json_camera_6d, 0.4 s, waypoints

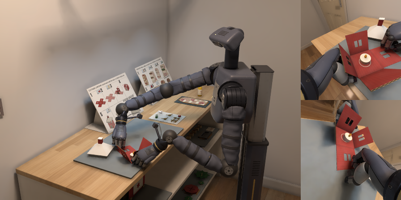R -156 272 1840, -8 94 33, 2 34 -94, 1, tips 17 23 106, 20 35 72, 6 44 74, -10 40 66, -22 39 60. L -52 318 1708, -26 66 70, 85 -19 50, 17, tips 17 -24 106, 17 -70 108, 6 -43 74, -10 -40 66, -21 -39 60. Camera 903, 0 -94 -35
{"right": {"position": [-0.156, 0.272, 1.840], "rotation": [0.997, 0.069, 0.043, 0.017, 0.337, -0.941], "gripper": 0.001, "thumb": [0.017, 0.023, 0.106], "index": [0.020, 0.035, 0.072], "middle": [0.006, 0.044, 0.074], "ring": [-0.010, 0.040, 0.066], "little": [-0.022, 0.039, 0.060]}, "left": {"position": [-0.052, 0.318, 1.708], "rotation": [-0.463, -0.723, 0.513, 0.848, -0.191, 0.495], "gripper": 0.017, "thumb": [0.017, -0.024, 0.106], "index": [0.017, -0.070, 0.108], "middle": [0.006, -0.043, 0.074], "ring": [-0.010, -0.040, 0.066], "little": [-0.021, -0.039, 0.060]}}

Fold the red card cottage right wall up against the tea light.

{"right": {"position": [-0.156, 0.273, 1.840], "rotation": [0.994, 0.095, 0.062, 0.017, 0.415, -0.910], "gripper": 0.001, "thumb": [0.017, 0.023, 0.106], "index": [0.020, 0.035, 0.072], "middle": [0.006, 0.044, 0.074], "ring": [-0.010, 0.040, 0.066], "little": [-0.021, 0.040, 0.060]}, "left": {"position": [-0.053, 0.318, 1.707], "rotation": [-0.457, -0.724, 0.517, 0.850, -0.185, 0.493], "gripper": 0.018, "thumb": [0.017, -0.024, 0.106], "index": [0.017, -0.071, 0.108], "middle": [0.006, -0.044, 0.074], "ring": [-0.010, -0.040, 0.066], "little": [-0.021, -0.039, 0.059]}}
